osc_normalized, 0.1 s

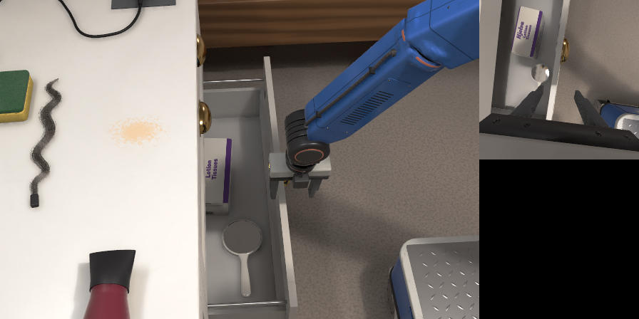R 491 530 395, 16 3 -99, 0 -100 -3, 80. Camera -262 676 1580, 59 -2 -81, -5 -100 -1

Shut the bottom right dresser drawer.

[0.040, -0.121, -0.052, 0.011, 0.038, 0.001, -0.24]
